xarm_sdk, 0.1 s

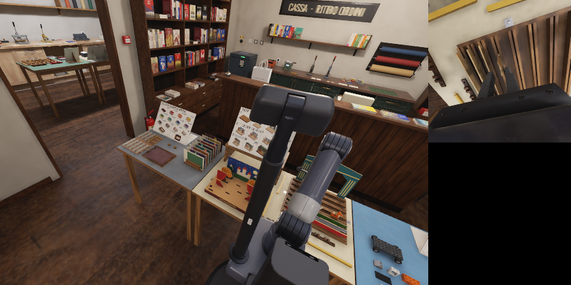R 512 -64 104, -1 0 -100, 100 -3 -1, 24. Base. Camera -453 137 972, 73 35 -58, 49 -87 9
arm.set_servo_cartesian([511.6, -63.9, 103.7, -179.6, -0.2, 88.0])
arm.set_gripper_position(187)
base.move(0.0, 0.0, 0.0)

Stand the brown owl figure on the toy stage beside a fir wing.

arm.set_servo_cartesian([513.1, -64.9, 99.5, -180.0, 0.0, 88.0])
